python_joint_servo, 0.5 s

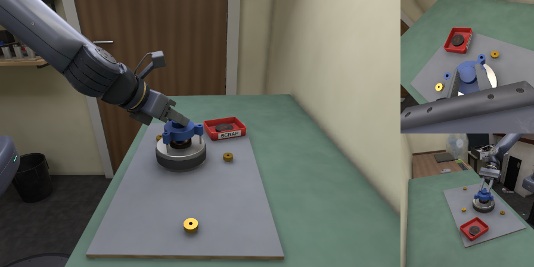R joints 21 37 97 81 35 66, 602 -75 125, 70 33 -64, 43 -90 1, 33. Torso joints 480. Camera 496 -613 365, 25 85 -46, 95 -30 -3
arm.servo_j([0.369, 0.644, 1.701, 1.421, 0.602, 1.152])
arm.gripper.move(0.033)
torso.move(0.480)

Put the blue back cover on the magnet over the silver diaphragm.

arm.servo_j([0.370, 0.693, 1.709, 1.501, 0.597, 1.054])
arm.gripper.move(0.020)
